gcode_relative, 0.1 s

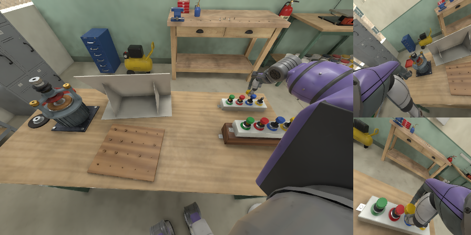R 439 -596 141, 0 0 -100, 78 -62 0, 14, tips 15 26 124, 15 65 125, 7 45 63, -10 43 56. L 339 382 429, 0 0 -100, -100 0 0, 96, tips 15 12 123, 21 -106 124, 4 -106 125, -12 -107 122. Base. Head -24 53. Camera 145 -30 567, 55 -25 -80, -41 -91 0

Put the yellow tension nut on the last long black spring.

T1 G91 G1 X-7.4 Y-21.2 Z-0.8 A0.3 B0.0 C-0.8 S0.4
